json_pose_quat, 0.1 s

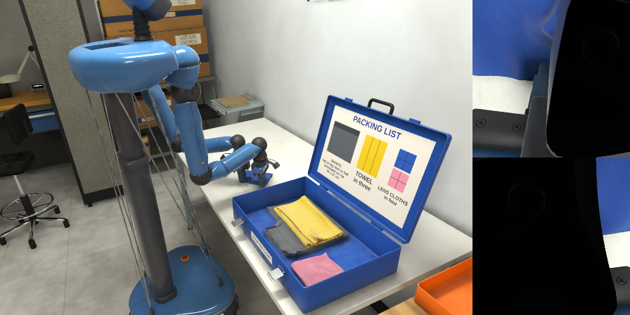R 431 -199 14, 8 5 -99, 84 53 10, 6. L 377 -103 15, 10 6 -99, -84 -53 -11, 8. Base. Camera -426 -1337 850, 48 76 -43, 83 -56 -7
{"right": {"position": [0.431, -0.199, 0.014], "rotation": [0.024, 0.485, 0.873, 0.044], "gripper": 0.006}, "left": {"position": [0.377, -0.103, 0.015], "rotation": [0.048, -0.874, 0.483, -0.029], "gripper": 0.008}, "base": [0.000, 0.000, 0.000]}

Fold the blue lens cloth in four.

{"right": {"position": [0.433, -0.199, 0.010], "rotation": [0.024, 0.485, 0.873, 0.043]}, "left": {"position": [0.379, -0.101, 0.011], "rotation": [0.044, -0.874, 0.483, -0.025], "gripper": 0.005}}
